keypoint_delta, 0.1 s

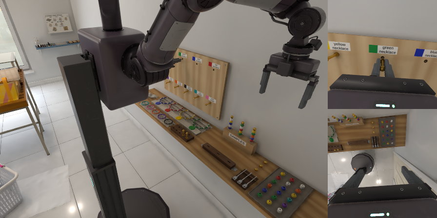R 355 271 517, 0 100 0, 57 0 -82, 110. L 97 397 1345, 83 0 57, 57 0 -83, 11. Base. Camera 793, -1 51 86, 100 2 0

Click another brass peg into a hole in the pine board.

R500500500 L504500504494499508507499490 B500500500
